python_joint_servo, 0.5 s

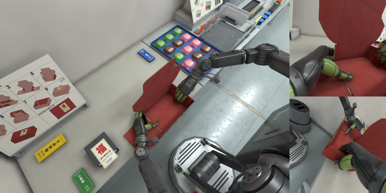R joints 60 33 -81 91 92 -55 -48, 423 -38 818, 0 0 -100, -11 99 0, 20, tips 16 45 121, 20 80 126, 4 79 124, -12 80 121, -27 85 110. L joints 1 41 -21 86 131 -26 -47, 471 204 795, 22 -81 -54, -94 -3 -34, 91, tips 37 7 123, 20 -107 124, 4 -91 126, -12 -107 122, -28 -105 102. Torso joints 435. Base. Camera 249 422 1597, 37 -31 -87, -64 -77 0
right.servo_j([1.046, 0.577, -1.415, 1.594, 1.605, -0.963, -0.845])
right.gripper.move(0.020)
right.move_thumb(0.016, 0.045, 0.121)
right.move_index(0.020, 0.080, 0.126)
right.move_middle(0.004, 0.079, 0.124)
right.move_ring(-0.012, 0.080, 0.121)
right.move_little(-0.027, 0.085, 0.110)
left.servo_j([0.011, 0.709, -0.363, 1.503, 2.293, -0.454, -0.813])
left.gripper.move(0.091)
left.move_thumb(0.037, 0.007, 0.123)
left.move_index(0.020, -0.107, 0.124)
left.move_middle(0.004, -0.091, 0.126)
left.move_ring(-0.012, -0.107, 0.122)
left.move_little(-0.028, -0.105, 0.102)
torso.move(0.435)
base.move(0.000, 0.000, 0.000)

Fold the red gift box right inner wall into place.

right.servo_j([1.050, 0.567, -1.413, 1.591, 1.606, -0.962, -0.839])
right.gripper.move(0.000)
right.move_thumb(0.020, 0.078, 0.102)
right.move_index(0.020, 0.065, 0.123)
right.move_middle(0.004, 0.067, 0.121)
right.move_little(-0.027, 0.084, 0.110)
left.servo_j([-0.004, 0.657, -0.329, 1.473, 2.278, -0.476, -0.914])
left.gripper.move(0.087)
left.move_thumb(0.001, 0.004, 0.122)
left.move_index(0.022, -0.106, 0.124)
left.move_ring(-0.012, -0.106, 0.122)
left.move_little(-0.028, -0.104, 0.102)
base.move(0.000, 0.000, 0.001)
